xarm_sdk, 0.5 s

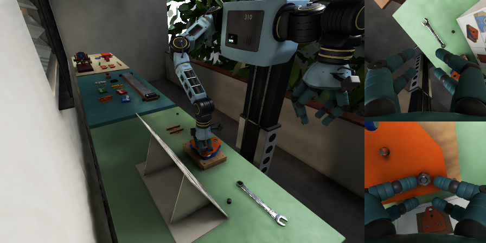R 343 74 60, 0 1 -100, 30 95 1, 19, tips 19 -18 109, 19 18 109, -19 18 109, -19 -18 109. L 261 430 382, 0 0 -100, 79 -61 0, 30, tips 19 23 131, 19 -23 131, -19 -23 131, -19 23 131. Base. Camera 746 645 620, -41 -76 -50, -88 48 -2
right.set_servo_cartesian([343.4, 74.4, 59.9, 179.6, -0.1, 162.5])
right.set_gripper_position(148)
right.move_thumb(18.6, -17.5, 109.2)
right.move_index(18.6, 18.2, 108.9)
right.move_middle(-18.6, 17.8, 108.7)
right.move_ring(-18.6, -17.8, 109.1)
left.set_servo_cartesian([260.8, 429.9, 382.1, -180.0, -0.2, 52.6])
left.set_gripper_position(229)
left.move_thumb(18.5, 23.2, 130.8)
left.move_index(18.6, -23.2, 130.9)
left.move_middle(-18.6, -23.0, 130.9)
left.move_ring(-18.6, 23.0, 130.7)
base.move(0.0, 0.0, 0.0)

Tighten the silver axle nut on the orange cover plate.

right.set_servo_cartesian([343.4, 74.4, 59.9, 179.7, -0.2, 163.0])
right.set_gripper_position(71)
right.move_thumb(18.6, -12.6, 109.3)
right.move_index(18.6, 13.2, 108.9)
right.move_middle(-18.6, 12.8, 108.7)
right.move_ring(-18.6, -12.8, 109.1)
left.set_servo_cartesian([260.9, 429.7, 382.2, -180.0, -0.2, 52.6])
left.set_gripper_position(228)
left.move_index(18.6, -22.5, 130.9)
left.move_ring(-18.6, 22.3, 130.8)
base.move(0.1, 0.0, 0.0)
